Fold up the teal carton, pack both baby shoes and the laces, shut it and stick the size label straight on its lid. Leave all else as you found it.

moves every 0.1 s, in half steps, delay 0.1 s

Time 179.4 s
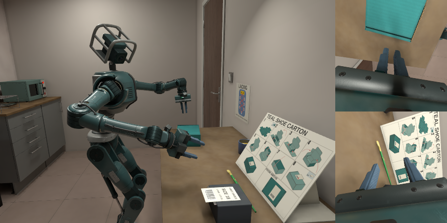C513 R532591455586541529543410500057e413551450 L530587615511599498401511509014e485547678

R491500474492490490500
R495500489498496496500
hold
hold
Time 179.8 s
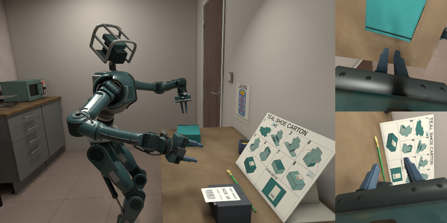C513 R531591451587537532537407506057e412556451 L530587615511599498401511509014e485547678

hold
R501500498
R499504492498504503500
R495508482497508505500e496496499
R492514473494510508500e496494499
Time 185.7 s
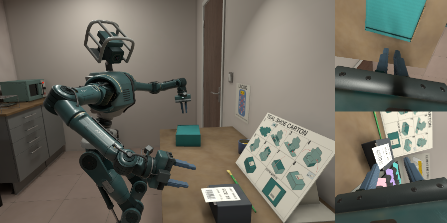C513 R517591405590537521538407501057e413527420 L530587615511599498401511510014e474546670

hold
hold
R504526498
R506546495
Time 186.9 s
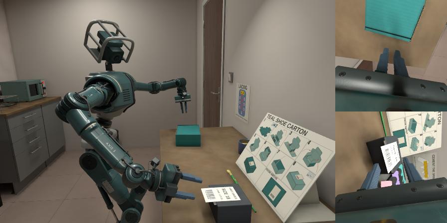C513 R525605406591537521538407501051e425536420 L530587615511599498401511510014e474546670

R539518503
R533508501
R520502499
hold
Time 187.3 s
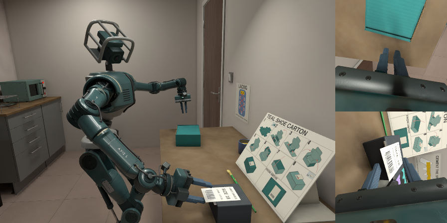C513 R532608406591537521538407501051e431539420 L530587615511599498401511510014e474546670

hold
R500500500500500500460
R500500500500500500460
R500500500500500500460
R500500500500500500460
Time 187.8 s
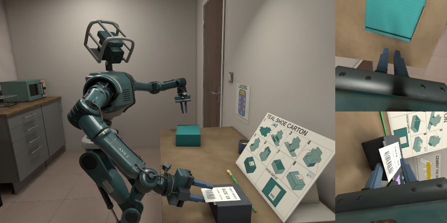C513 R532607406591537520538407501032e431539420 L530587615511599498401511510014e474546670

hold
hold
hold
hold
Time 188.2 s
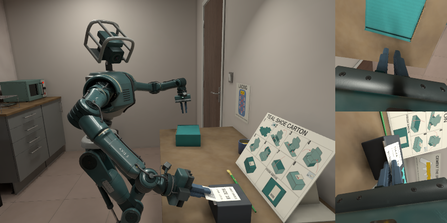C513 R532607406591537520537407501000e431539420 L530587615511599498401511510014e474546670

hold
hold
hold
R500502500500500500500
R499502502
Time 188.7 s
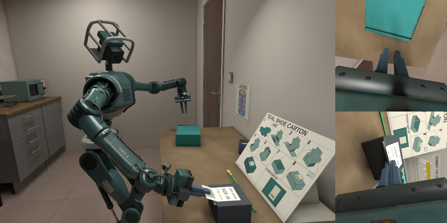C513 R532607406591537520537407502000e431539420 L530587615511599498401511510014e474546670

hold
hold
R486472500
R473442500
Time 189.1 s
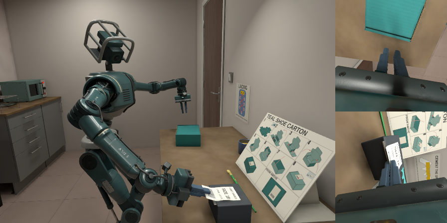C513 R532607406591537520537407501000e429538420 L530587615511599498401511510014e474546670

R465416505
R466412520
R478428546500500500500
R488448572
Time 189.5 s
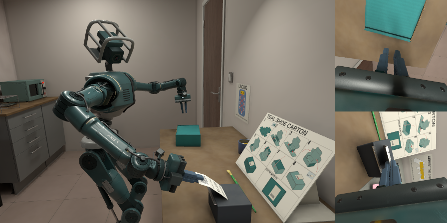C513 R525591409591537520538407501000e415529420 L530587615511599498401511510014e474546670

R497470598500502500500
R502488612
R505498594500502500500
R504500564
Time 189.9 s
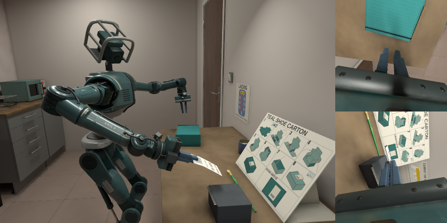C513 R525586430591537518538407501000e409529421 L530587615511599498401511510014e474546670

R501502547
R501502544
R502502546
R504500547500502500500
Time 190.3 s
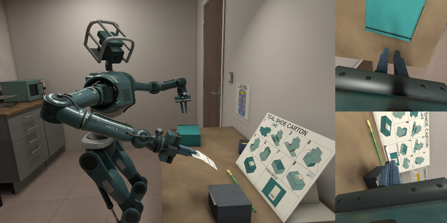C513 R525586440591537518538407501000e406537422 L530587615511599498401511510014e474546670

R503500551e491556509
R504498554e500544507
R504500554e508526503
R504500554500502500500e525498496
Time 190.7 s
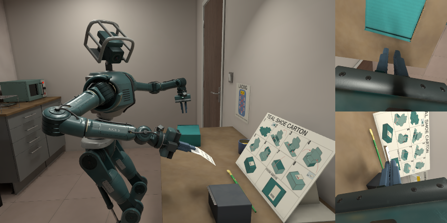C513 R526586451591537517538407500000e406547423 L530587615511599498401511510014e474546670

R502502560e539464486
R504502571e559448482
R505498577e574446486
R506498585501502498500
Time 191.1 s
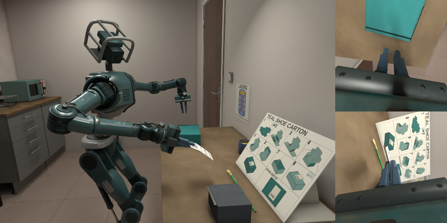C513 R527586464591537516538407500000e417538420 L530587615511599498401511510014e474546670

R507498602e625448500
R508498621501502498500e647464517 Le500500500
R506502631502502501500e655494533
R502504636502504501500e651524550 Le500498500
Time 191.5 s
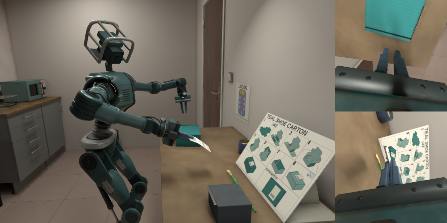C513 R528586486592537515537407500000e445531423 L530587615511599498401511510014e474546670

R502502633
R500502629500504500500
R497500630e634530609
R494500630500502500500e619528620
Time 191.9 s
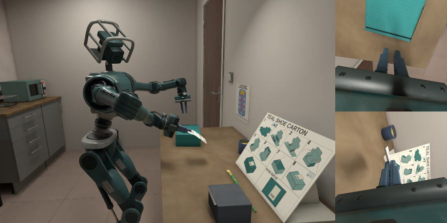C513 R528586514592537512537407498000e475538441 L530587615511599499401511510014e474546670

R494500630500502500500e601532632
R493500629500504500500e582538638
R491500631e563538640
R491500631500502500500e547530638
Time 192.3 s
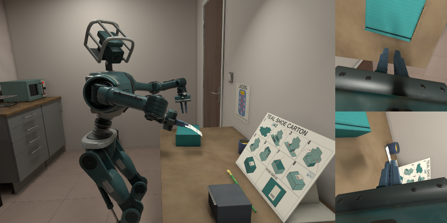C513 R527586541592537510537407498000e493545469 L530587615511599499401511510014e474546670

R491500631502502501500e531528637
R491500631502502501500e519516640
R491500631500502500500e507508639
R491500614500502500500
